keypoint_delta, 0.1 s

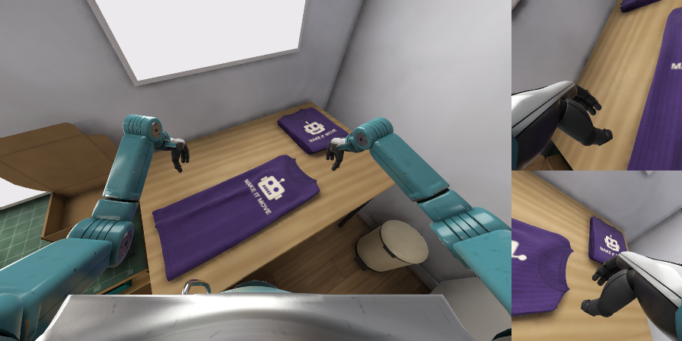R 296 503 434, 0 99 -13, 4 13 99, 44, tips 15 18 124, 21 76 125, 4 76 125. L -281 502 423, -1 97 -23, -3 -23 -97, 44, tips 15 -18 125, 21 -76 125, 4 -76 126. Base. Head 0 52. Camera 664, 0 79 62, 100 0 0

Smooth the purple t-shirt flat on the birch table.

R483501488494500498501500507t500500500i500500500m500500500 L511501498495500500501500509t500501500i500500500m500500500 B500500500
